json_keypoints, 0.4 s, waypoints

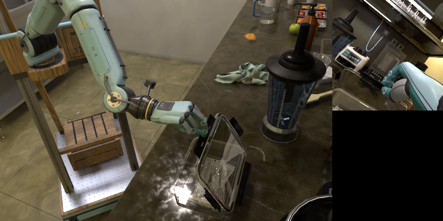R 933 335 234, 43 52 -74, 49 56 67, 0, tips 16 38 124, 23 51 125, 7 51 124, -10 43 56, -22 42 51. Camera 1424 91 765, -74 23 -64, 35 93 -7
{"arm": {"points": [882.2, 272.8, 322.8, 928.3, 329.4, 227.1, 938.1, 340.6, 240.5], "thumb": [15.6, 38.3, 123.7], "index": [23.3, 51.3, 124.9], "middle": [6.7, 51.0, 124.3], "ring": [-10.1, 43.0, 55.9], "little": [-21.8, 41.6, 51.3]}}

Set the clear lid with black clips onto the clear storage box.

{"arm": {"points": [823.3, 209.5, 224.4, 874.5, 272.1, 135.2, 883.4, 282.4, 149.8], "thumb": [17.5, 57.0, 116.5], "index": [21.0, 41.8, 120.9], "middle": [5.5, 42.7, 120.4], "ring": [-10.2, 43.3, 55.7], "little": [-21.4, 41.6, 51.3]}}
